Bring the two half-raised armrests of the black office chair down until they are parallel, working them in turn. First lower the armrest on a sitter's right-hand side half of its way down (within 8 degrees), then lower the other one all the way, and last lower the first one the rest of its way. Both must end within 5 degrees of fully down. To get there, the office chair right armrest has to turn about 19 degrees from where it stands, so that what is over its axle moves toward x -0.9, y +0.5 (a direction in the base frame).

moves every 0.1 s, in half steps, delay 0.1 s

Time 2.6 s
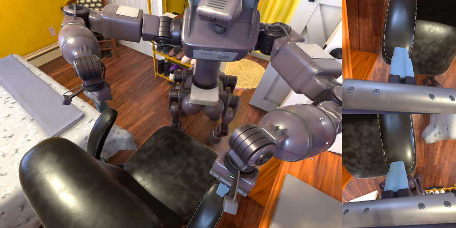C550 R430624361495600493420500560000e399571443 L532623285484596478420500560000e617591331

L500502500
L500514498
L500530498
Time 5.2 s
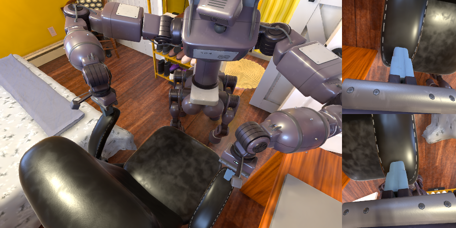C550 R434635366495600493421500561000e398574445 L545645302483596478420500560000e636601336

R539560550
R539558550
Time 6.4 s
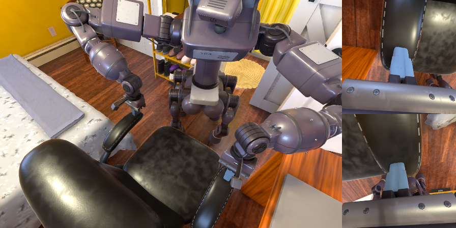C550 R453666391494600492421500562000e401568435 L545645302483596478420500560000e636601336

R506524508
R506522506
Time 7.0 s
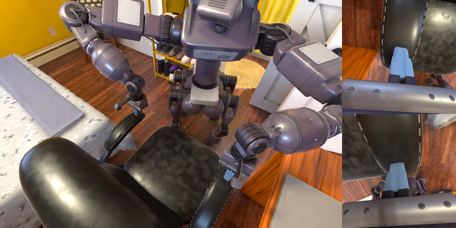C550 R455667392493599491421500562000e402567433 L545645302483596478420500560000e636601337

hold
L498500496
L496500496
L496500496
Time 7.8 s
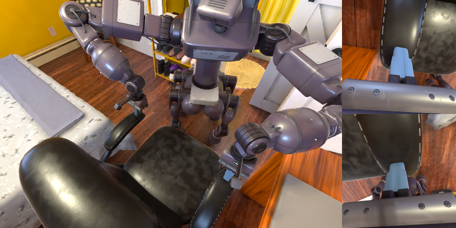C550 R454667392494599491421500562000e401568434 L545646302483596478420500560000e636601336

R488456494504498498540 L514532520
R488436492502498498540 L520540528
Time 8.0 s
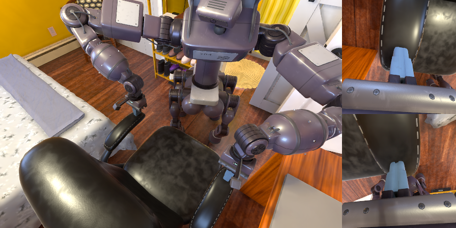C550 R453663391494600493421500561003e399572442 L546648304483596478420500560000e638602337

R482432486500500500540e491544570 L526560536
R476432480500500500540 L530572538
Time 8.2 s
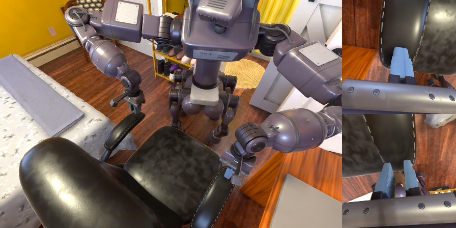C550 R452656390495600493421501561034e397577450 L549653307483596477420500560000e641604339

R474432478502500500540 L528576534
R476440480502500500540 L522570528
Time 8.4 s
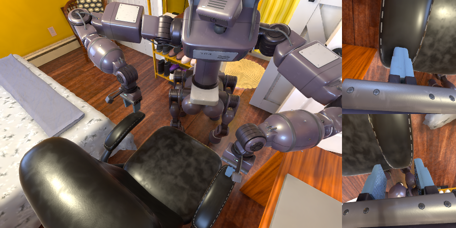C550 R449649388495600493421500561064e397581454 L552659311483596478420500560000e644607341

R482456484500500500530 L514558518
R488474490 L510546512
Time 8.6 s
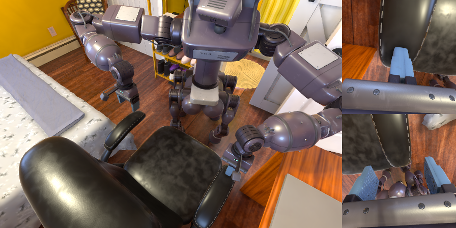C550 R447644386495600493421500561094e397582456 L554665313483596478420500560000e646610342

R492488494 L506534510
L504530508
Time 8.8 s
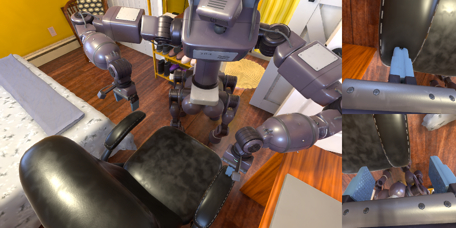C550 R446642386495600493421501561094e397583457 L554668314483596478420500560000e646611343

L502524506
L502520506
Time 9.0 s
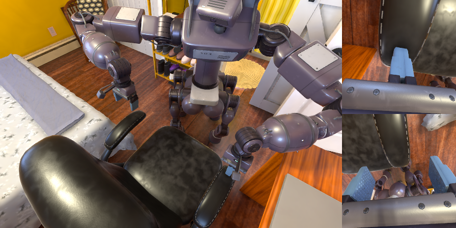C550 R446642386495600493421501561094e397582457 L554668314483596477420500560000e647611343

L502502506
L502480504502500498540
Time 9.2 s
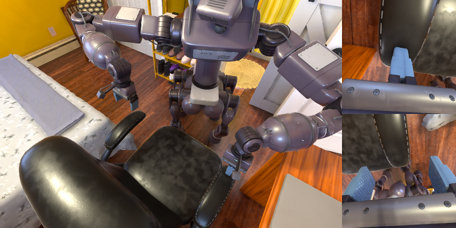C550 R446642386495600493421500561094e397583457 L555668315483596477420500560000e647611343

L502454502500500500540
L502436504500500502540
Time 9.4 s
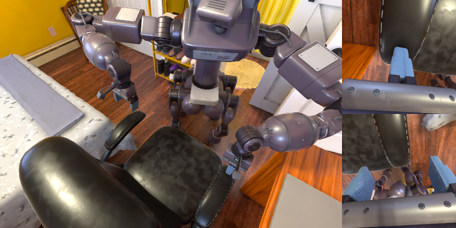C550 R446642385495600493421500561094e397583457 L555663315484596477420500560008e647609342

L504432506502500500540
L504434506502500500540
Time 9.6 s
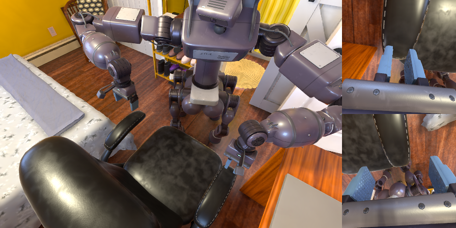C550 R446642386495600493421500561094e397583457 L555656316483596478420500560039e648605342

L504434506500500500540
L504440506500500500540
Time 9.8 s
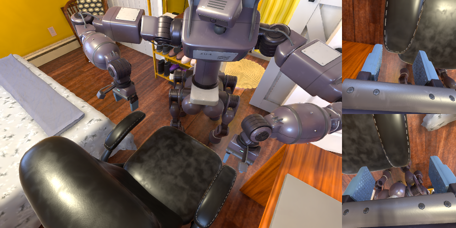C550 R446642386495600493421500561094e397583457 L556649316483596478420500560069e649602342

L502456504
L502474504
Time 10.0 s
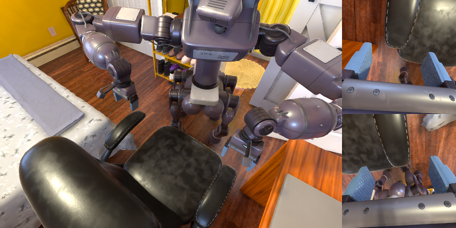C550 R446642386495600493421500561094e397583457 L556644317483596478420500560094e650599342

L502490502
hold
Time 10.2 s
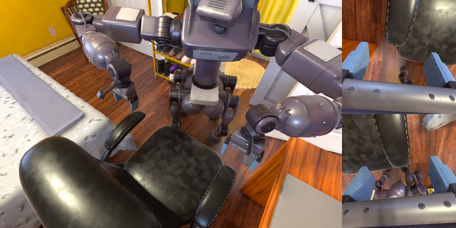C550 R446642386495600493421500561094e397583457 L556642317483596478420500560094e650598342

hold
L500502500
hold
L500502502
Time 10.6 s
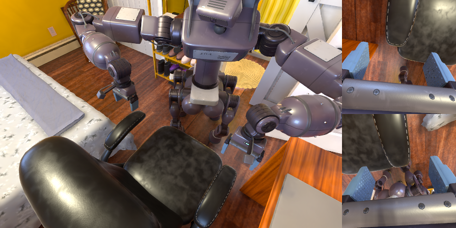C550 R446642386495600493421500561094e397583457 L556642317483596478420500560094e650598342

L502502502
L502502502
hold
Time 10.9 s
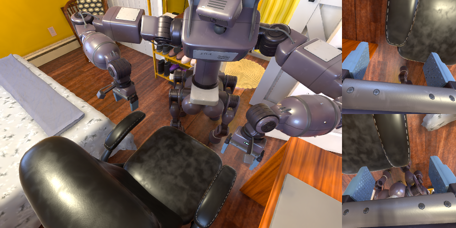C550 R446642386495600493421500561094e397583457 L556642317483596478420500560094e650598342

hold
hold
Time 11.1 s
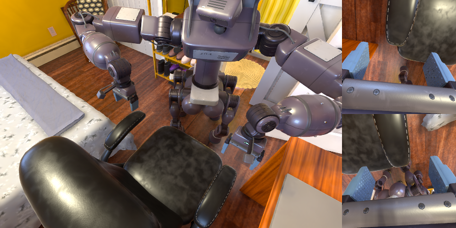C550 R446642386495600493421500561094e397583457 L556642317483596478420500560094e650598342

hold
hold
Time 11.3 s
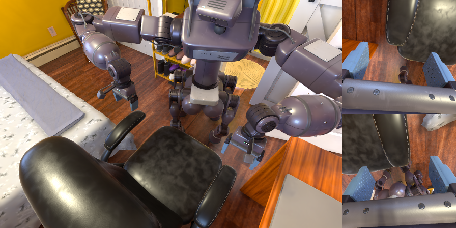C550 R446642386495600493421500561094e397583457 L556642317483596478420500560094e650599342

hold
hold
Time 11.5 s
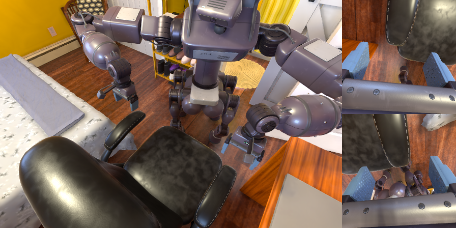C550 R446642386495600493421500561094e397583457 L556642317483596478420500560094e650599342

hold
hold
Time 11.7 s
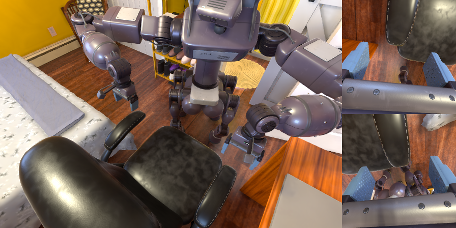C550 R446642386495600493421500561094e397583457 L556642317483596478420500560094e650599342

done
